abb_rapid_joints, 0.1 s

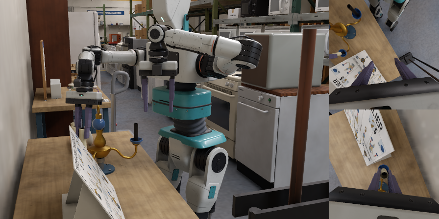R joints 94 8 -97 70 -89 75 25, 562 22 209, 16 12 -98, 61 -79 0, 24. L joints 112 60 -92 117 -72 101 -77, 380 260 329, 0 0 -100, -71 71 0, 78. Torso joints 395. Base. Camera 1129 1210 597, -62 -76 -22, -77 63 0
T_ROB_R: MoveAbsJ [94.5,7.7,-96.6,69.7,-88.7,75.2,24.7], vmax, fine, tool0;
T_ROB_R: g_MoveTo 23.9;
T_ROB_L: MoveAbsJ [112.5,60.1,-91.5,116.8,-71.8,100.7,-76.8], vmax, fine, tool0;
T_ROB_L: g_MoveTo 77.9;
Set_torso [395.1];
Set_base [0.0,0.0,0.0];

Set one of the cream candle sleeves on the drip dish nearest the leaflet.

T_ROB_R: MoveAbsJ [92.1,7.7,-97.9,69.7,-90.5,72.8,25.1], vmax, fine, tool0;
T_ROB_R: g_MoveTo 17.6;
